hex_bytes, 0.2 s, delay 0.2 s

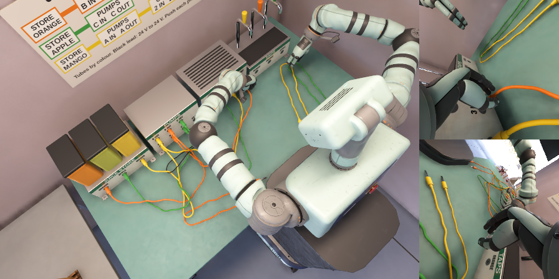R 252 956 733, -8 99 8, -77 -2 -63, 20, tips 12 23 104, 18 55 105, 4 55 105. L 60 1054 680, -7 99 10, -78 1 -63, 16, tips 13 -25 104, 18 -53 106, 4 -53 105. Base. Camera 1104, -10 92 39, 99 10 0

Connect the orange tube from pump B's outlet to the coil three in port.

800800800800800800C0F800800800800800800800800800800800800800800800EC280182A801800828802800821800800800800
